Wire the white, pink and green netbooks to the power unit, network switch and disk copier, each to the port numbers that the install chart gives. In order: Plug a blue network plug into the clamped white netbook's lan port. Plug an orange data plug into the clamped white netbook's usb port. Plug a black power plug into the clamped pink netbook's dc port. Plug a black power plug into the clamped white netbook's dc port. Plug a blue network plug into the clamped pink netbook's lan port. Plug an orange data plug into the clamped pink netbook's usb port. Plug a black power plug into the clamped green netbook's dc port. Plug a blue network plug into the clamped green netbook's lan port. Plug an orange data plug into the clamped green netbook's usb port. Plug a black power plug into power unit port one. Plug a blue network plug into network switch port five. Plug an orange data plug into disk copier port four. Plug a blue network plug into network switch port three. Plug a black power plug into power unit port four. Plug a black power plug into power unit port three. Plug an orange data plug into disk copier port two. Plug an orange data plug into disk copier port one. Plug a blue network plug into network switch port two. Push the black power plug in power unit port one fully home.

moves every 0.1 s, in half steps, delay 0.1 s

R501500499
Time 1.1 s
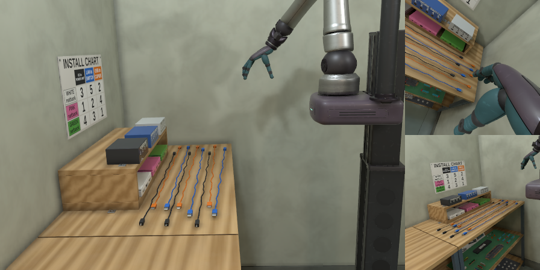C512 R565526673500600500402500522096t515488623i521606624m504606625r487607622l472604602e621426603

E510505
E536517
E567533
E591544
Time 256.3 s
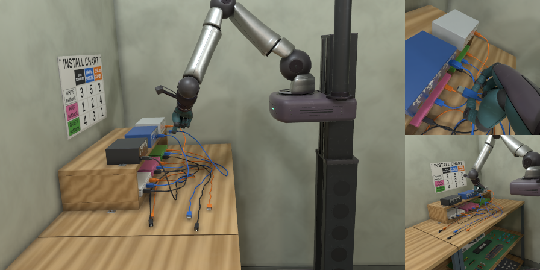C512 R470574613471596503504498600004t518533606i518559608m507545562r490542556l478541551e524455619

R470534517500504500500
R477526510500502502500
R488516504
Rt501516491i504483489
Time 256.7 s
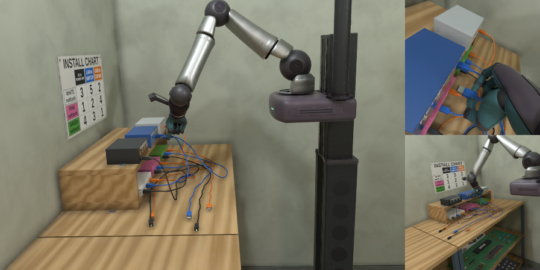C512 R464580617471596504507498600004t518533606i518559608m507545562r490542556l478541551e519461620

hold
hold
R496498501500498500500
R490498502500496500500
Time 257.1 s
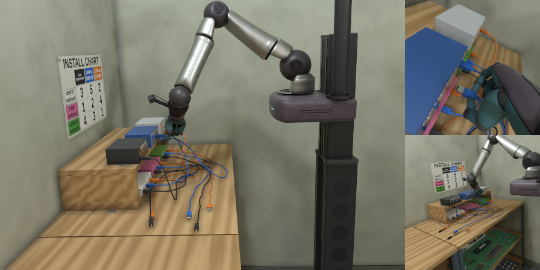C512 R464581617470595505507497600004t518533606i518559608m507545562r490542556l478541551e519462620

R484498502500494502500
R484498502
R486498502
R488498502500498500500
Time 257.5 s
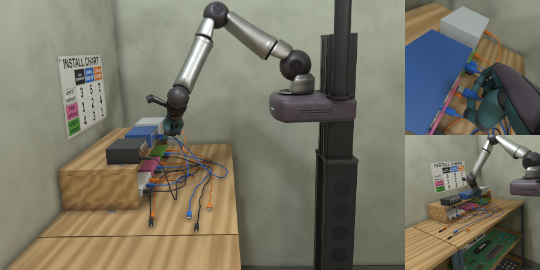C512 R461581617470595504505497600004t518533606i518559608m507545562r490542556l478541551e518463620

R490498502
R490498502
R492498501
R492498501
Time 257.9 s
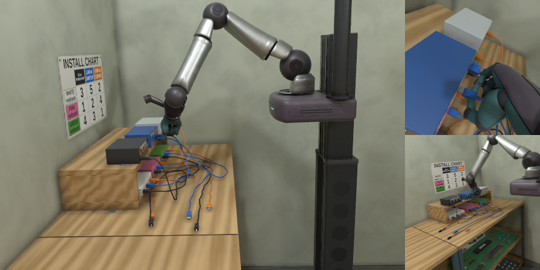C512 R459581617470595504504497600004t518533606i518559608m507545562r490542556l478541551e518464620

R492498501
hold
hold
hold
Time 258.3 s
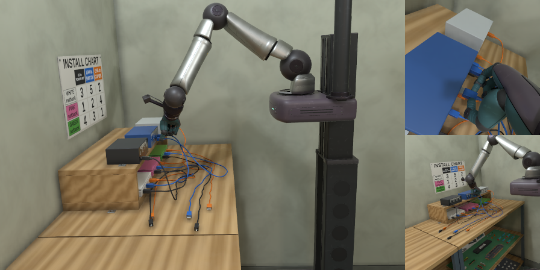C512 R458581617470595504504497600004t517533606i518559608m507545562r490542556l478541551e518464620

R500498500
hold
R498498500t502524484i505477482m500500501
R496498499500504500500t504529480i507473477
R494498499500506500500t504529479i507473476r500501500
R491498497500508500500t504530478i507471475
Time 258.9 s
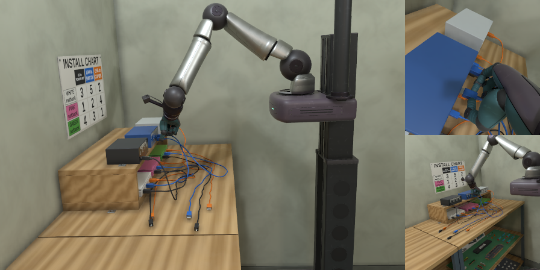C512 R458581617470595504505497600003t517534606i518559608m507545563r490542556l478541551e517464620

R490498498500508502500m500500499
R487498496500508502500
R487498496500508502500
R485496496498508500500t507527479i508469473
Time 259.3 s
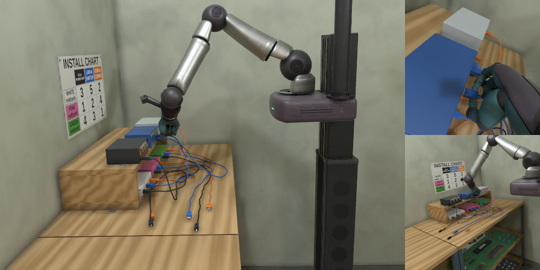C512 R457581617470595506510497599002t514536606i518561609m507545562r490543556l478541551e516466619

R485496496498508500500
R483496497498508500500
R483498497500508500500
R479498497500508502500
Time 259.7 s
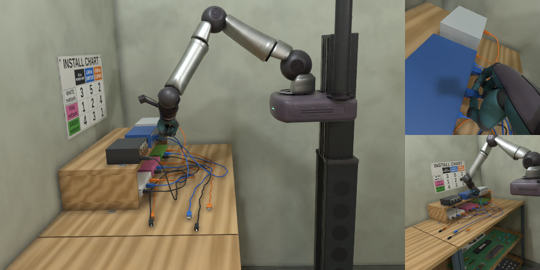C512 R457581617471595507516497599002t514537605i518562609m507545562r490543556l478541551e516467619

R480496499500506502500t508525481
hold
R490496500
hold
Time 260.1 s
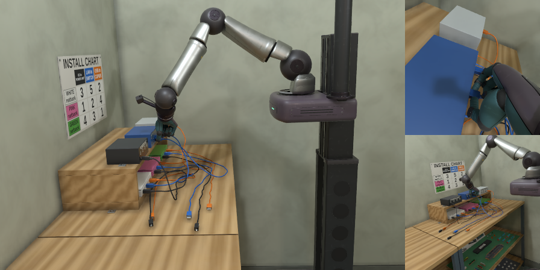C512 R455581616471595509519497598001t513537605i518562609m507545562r490543556l478541551e515468618

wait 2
R496496501500500500500t505514492i504481489
R500498500t499500500i500499500
R502498500t500498500i500502500
R502496500t500496501i500505500
R504486501t501492502i499506499m500499503r500499502l500499501
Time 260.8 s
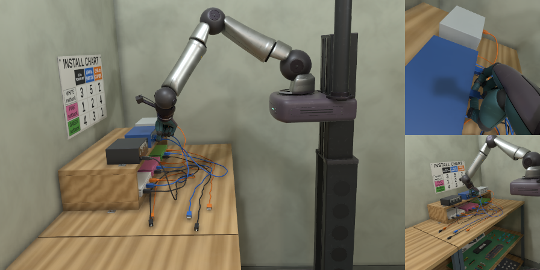C512 R455581616471595509520497598003t513536605i518563609m507545562r490543556l478541551e515468618

R508474501t503493502m500499506r500500504l500499504
R517462495500498500500t503496500i500500499m500500507r500499504l500499503
R528454486500494500500t503499499m500500506l501499505
R546446471498488500500m500500505r500497504l500500503
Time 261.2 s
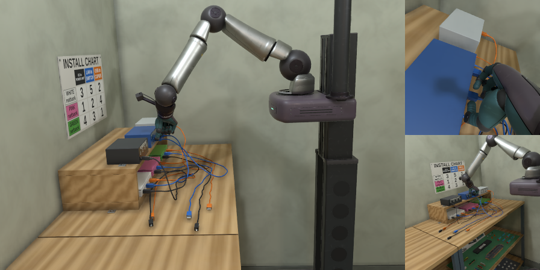C512 R456578616470595509519497598012t515529607i517568608m507544568r490542560l478540554e516466618

R560438456498484500500i500499500m500499504r500498504l500500503
R571438438498476500500i500499500l500500502
R575444420498470500500m500500502r500500502
R564464403498462502500r500500502
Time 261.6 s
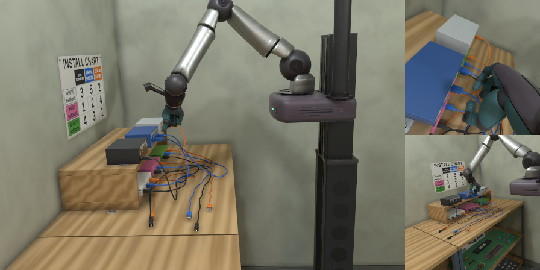C512 R464569609470595505511498599011t517529606i517566608m507544573r490540564l478540558e524455617

R552484391498458502500l501500501
R539502385498454502500
R533508384496454501500l501499501
R531510384496452501500
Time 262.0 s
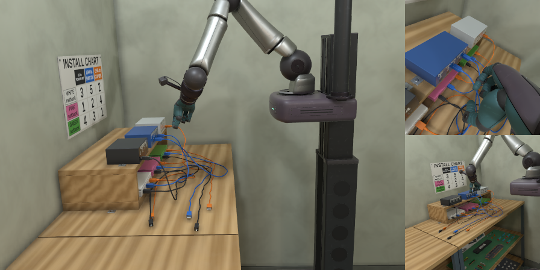C512 R474564592468595497487499599011t517529606i517566608m507544574r490540566l479540559e529449611

R529510384496452503500e491510465
R529512384496452503500
R529512384496452503500
R529512384496452503500
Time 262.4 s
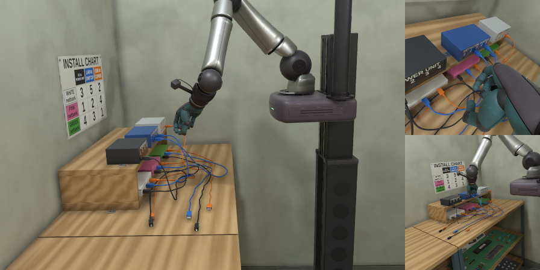C512 R478567571470594487461500592011t517529606i517566608m507544574r490540566l479539560e527450605

R529512384496452503500
R529512384496454503500
R529510384496454503500
R529510386496452503500
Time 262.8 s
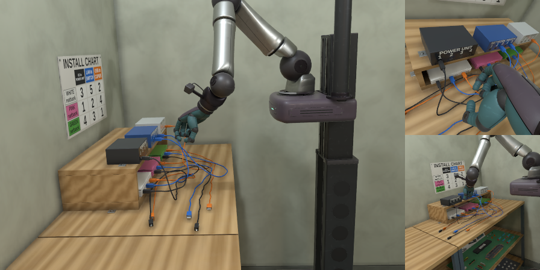C512 R483569551473594477437501578011t517529606i517566608m507544574r490540566l479539560e526453597

R529512386496452503500
R527514387496452503500
R525518387496452503500
R524532393496452503500e475542459
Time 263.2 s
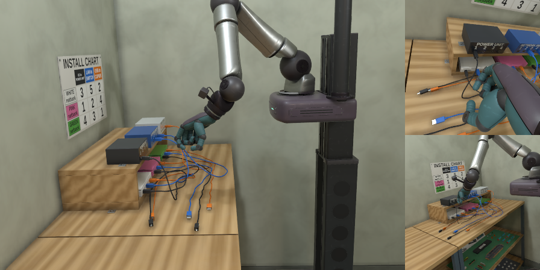C512 R488571531480593470418501557011t517529606i517566608m507544574r490540566l479539560e524457590

R522550404496454503500
R519580424496456501500
R512602444494458501500
R507618465496464501500
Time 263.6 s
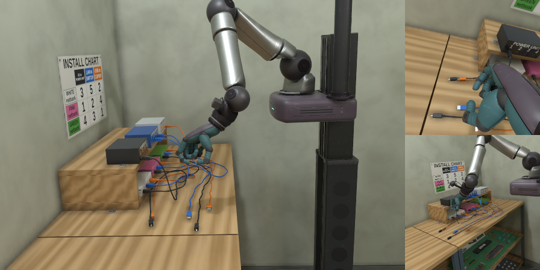C512 R492579514488592464406501533011t517529606i517566608m507544574r490540566l479539560e520465582

R503620481496470503500
R503608491498476502500
R504592497498480502500e469584495
R502566500498486500500e478564501
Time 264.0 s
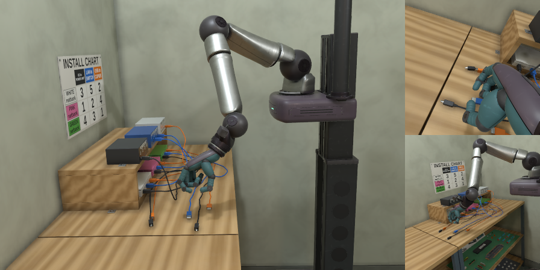C512 R493598508495592461401501514011t517529606i517566608m507544574r490540566l479539560e513480577

R500546502498490500500
R500524502
R502510502
hold
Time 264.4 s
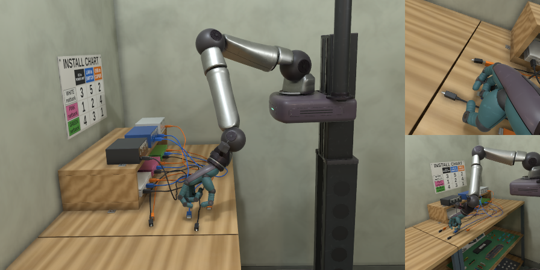C512 R493608508498592460400500507011t517529606i517566608m507544574r490540566l479539560e510489578

hold
hold
R500506488
R498514474
R497526456500502500500
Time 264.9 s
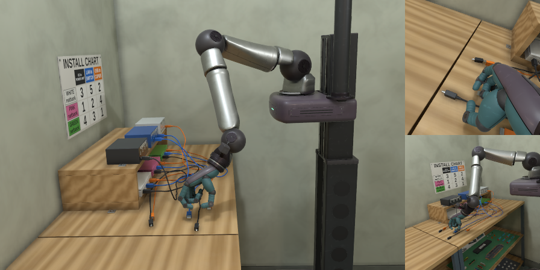C512 R493609508498591460400500507011t517529606i517566608m507544574r490540566l479539560e510490577

R498532450
R500534458
R500532472
R500528486
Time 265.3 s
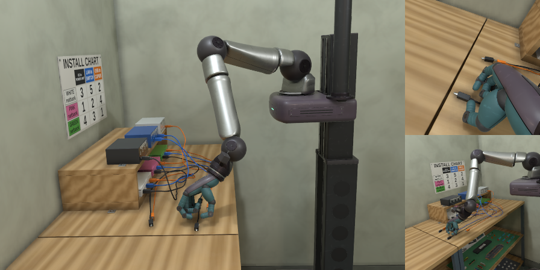C512 R492614500497592460400501508011t517529606i517566608m507544574r490540566l479539560e511496571

R501524496
R502514500
hold
hold
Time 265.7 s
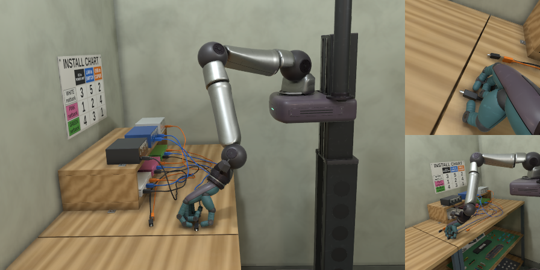C512 R492618498497592460400501508011t517529606i517566608m507544574r490540566l479539560e511500569

hold
Rt501504501i501495500
hold
Rt500504500i500495500
Ri500495500
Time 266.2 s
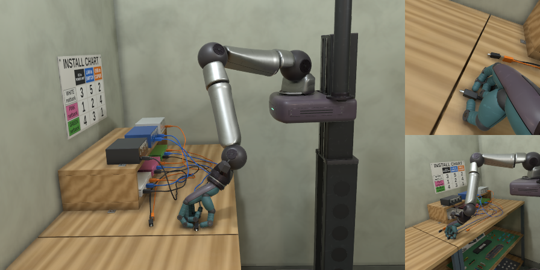C512 R492618498497592460400500508007t518531607i518562608m507544574r490540566l479539560e511500569

Ri501495500
Rt500498500i501495500
Rt501501499i501497498
Rt501508496i501493495m500500497r500501498l500501498
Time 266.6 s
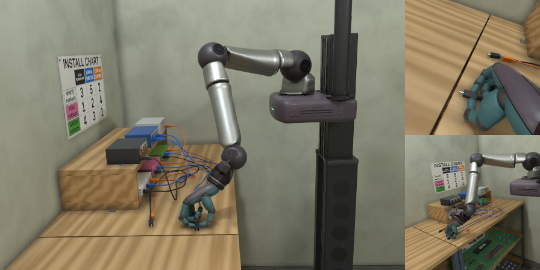C512 R492618498497592460400500508003t517533606i519557608m507544574r490540566l479539560e511500569

Rt502515492i502488492r500500497l501500497
Rt502516491i503487491m500500497r500500497l501500497
Rt502517491i503484490m500500497r500500497l501500497
Rm500500497r500500497
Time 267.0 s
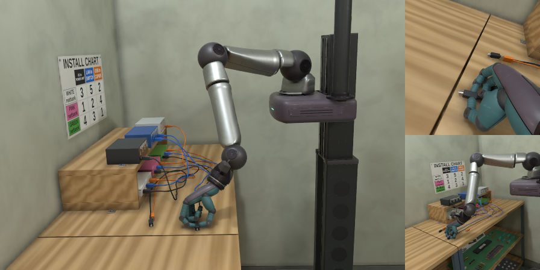C512 R492618498497592460400500508001t518534606i520557608m507544571r490540564l479539557e511500569

R502492502m500500497r500500497l500500498
R502480502m500500497r500500497l500500498
R503464506500502500500
R502448512500506500500m500500497r500501497l500501498
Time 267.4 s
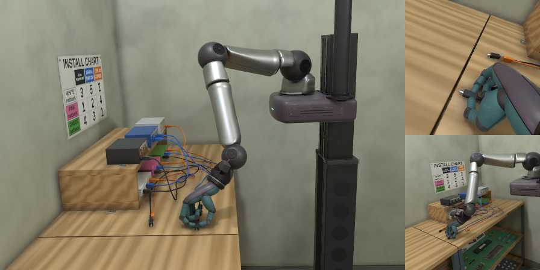C512 R492618498497592460400500508001t518534606i518557608m507544568r490540560l479539554e511500569

R504434526500514500500
R505422546500524502500m500500497l500501498
R508412564500532500500
R506406576502540500500m500501498r500501499l500501499e510420539
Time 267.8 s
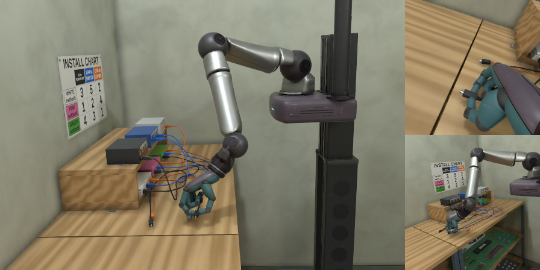C512 R492608501494591460401500515001t518534606i518557608m507544564r490541557l478541552e512491571

R504406578502546500500
R499414573502548500500
R494424564502548500500r499502499
R489432558502548500500
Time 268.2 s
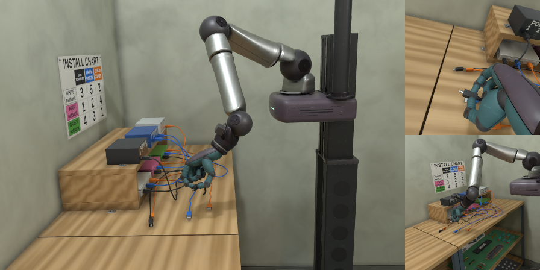C512 R492593513485592463408500538002t518534606i518557608m507545563r490541557l478541551e514477577

R486438553502550500500
R483442549502550500500
R481446545502550500500
R479448546502548500500
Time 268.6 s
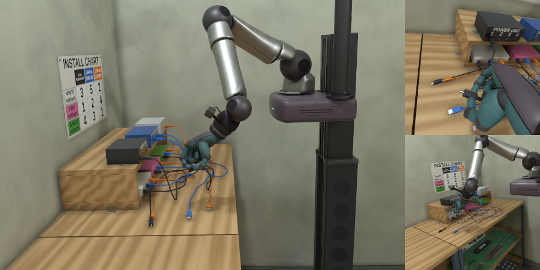C512 R489582523475592469422500563002t518534606i518557608m507545563r490543556l478542551e517470581

R480452552502548500500
R478456556502548500500
R476462564502548500500
R473470575502548500500
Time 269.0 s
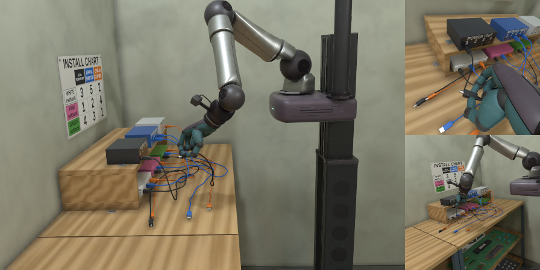C512 R485574531468592478443500582002t518534606i518557608m507545563r490543556l478542551e519466584

R468478592502550502500
R466488606502550502500e491498546
R462496619502550500500
R460500623502548500500
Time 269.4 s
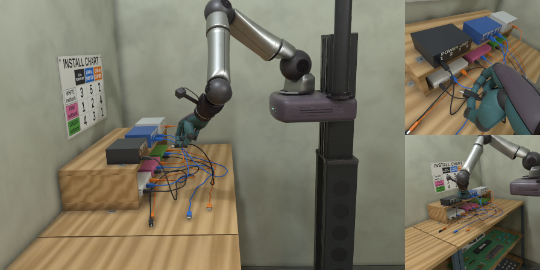C512 R479570546463592489468499595002t518534606i518557608m507545563r490543556l478542551e518464589

R460506620502546500500
R458512610502540500500
R456522594502534500500
R454530570500524500500
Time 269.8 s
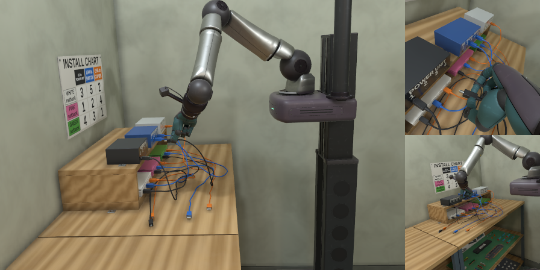C512 R472571566462592500495498600002t518534606i518557608m507545563r490543556l478542551e516464598

R455536549500516500500
R459540535
R465536524500504502500
R472532514
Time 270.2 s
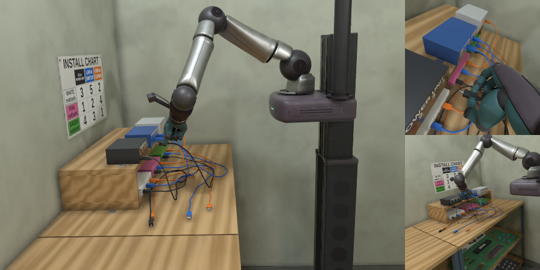C512 R464577576462593505506498600002t518534606i518557608m507545563r490543556l478542551e513470602

R481522507
R492512503500500500500
hold
hold
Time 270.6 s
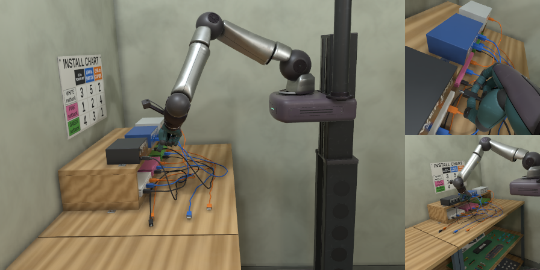C512 R460581577462592505507497600002t518534606i518557608m507545563r490543556l478542551e511474601

R502498502
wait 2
R496498503
R490498504500500502500
R486498504
R486498504
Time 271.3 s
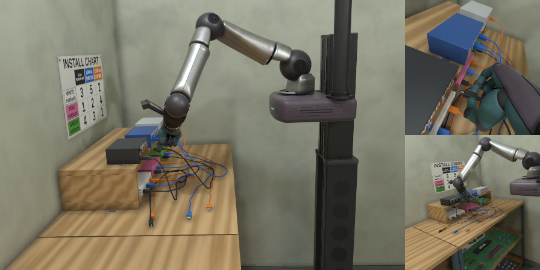C512 R459581578462592505507497600002t518534606i518557608m507545563r490543556l478542551e511474601

R488496504
R490498504
R490498504
R490498502
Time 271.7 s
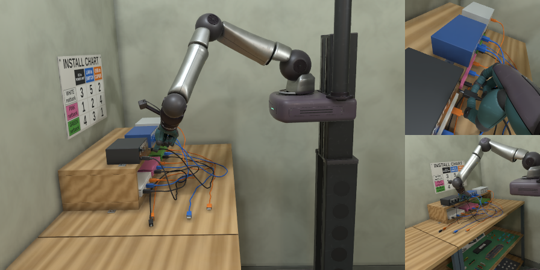C512 R457581578462592505507497600002t518534606i518557608m507545563r490543556l478542551e510475601

R490498502
R492498501
R492498503
hold
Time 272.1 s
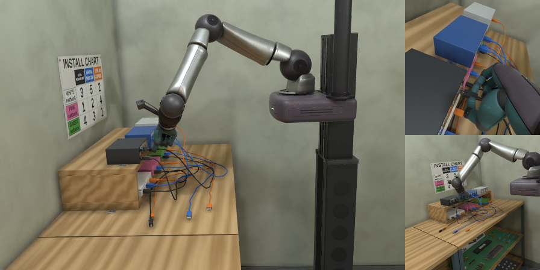C512 R455581578462592505507497600002t518534606i518557608m507545563r490543556l478542551e510475601

hold
hold
R494496501t503524484i506477482m500500501
R492496501500504502500t504529479i507473477
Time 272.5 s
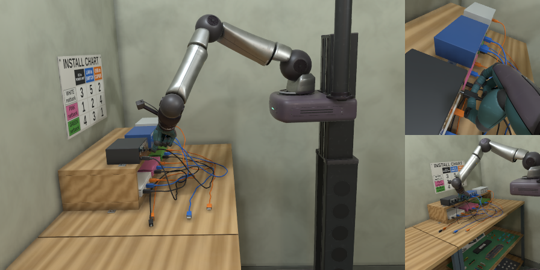C512 R455581578462592505507497600002t517534606i518557608m507545563r490543556l478542551e510476601

R492496499500506500500t505529478i507473476
R490496500500506500500t505530477i507472475
R490498500500506500500t506529478m500500499
R488498500500506500500i507470474
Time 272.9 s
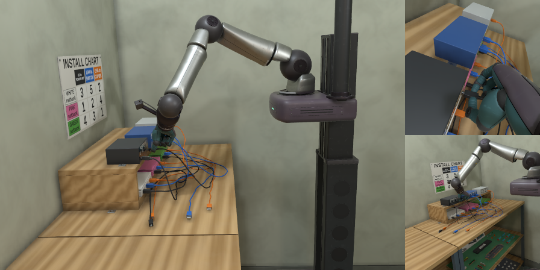C512 R454581578462592507510497599000t516536606i518558609m507545563r490543556l478542551e510476600

R488496500500506502500
R486496500500506502500t507526480i508469473
R484496500500506502500
R482496501500508500500
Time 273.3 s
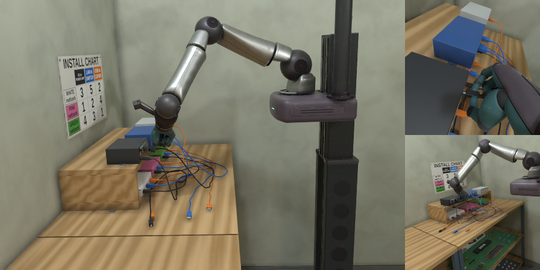C512 R454581578462592509514496599000t514538605i518560609m507545563r490543556l478542551e509478599

R482496501498508500500
R484496500498506500500
R484496502t509525482i508468472
hold
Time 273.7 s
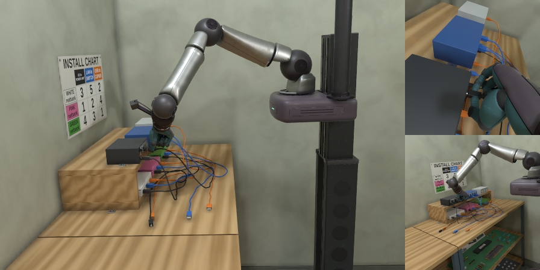C512 R452581578463592510518497598000t513539604i518561609m507545563r490543556l478542551e509479599

hold
hold
Ri508468471
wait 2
R490498502500504502500
R488498502500508502500t510524483
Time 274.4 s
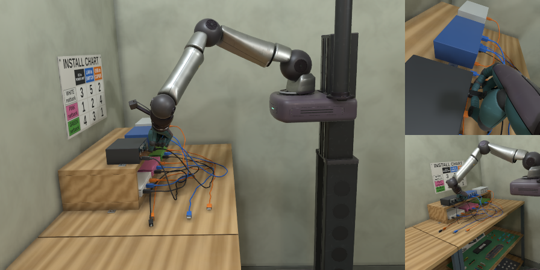C512 R452581577463592510518497598000t513539604i518561609m507545563r490543556l478542551e509479599

R488498502500512500500
R488498502500512500500
R490498502500512500500
R492496501500512500500
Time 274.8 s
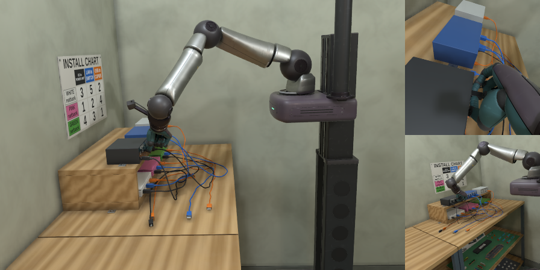C512 R451581577463592512524497597000t514539605i518560609m507545563r490543556l478542551e508481598

R492496501500510500500
R490496502500510500500
R490494502500504502500
R488494504
